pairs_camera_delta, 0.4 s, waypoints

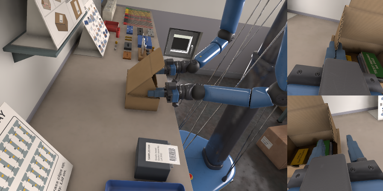R 44 -149 1073, -100 4 -6, -7 -63 78, 56. L 30 -14 902, -100 1 -6, -6 -61 79, 6. Base. Camera 623, 15 -79 -59

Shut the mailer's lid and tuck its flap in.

R: position x=+36 y=-73 z=+0 rotation rx=+21.4 ry=+14.5 rz=+3.1 | L: position x=+0 y=+0 z=+1 rotation rx=+0.0 ry=+0.0 rz=-0.1 grip=-6 | base forward=+0 left=+0 turn_left=+0.0
